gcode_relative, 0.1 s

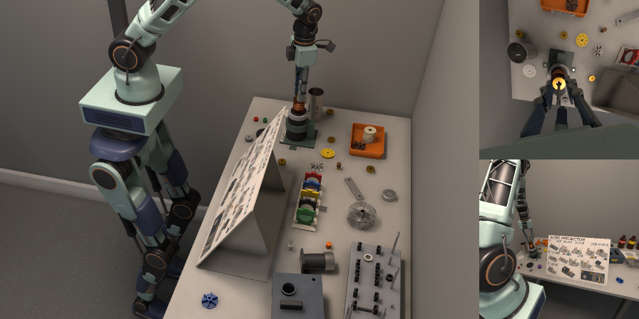R 475 238 189, 0 1 -100, 47 -88 -1, 28. Base. Camera 697 -1123 1109, -22 71 -66, 95 30 0

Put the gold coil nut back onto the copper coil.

G91 G1 X-1.1 Y0.3 Z0.0 A0.0 B0.0 C0.0 S0.0
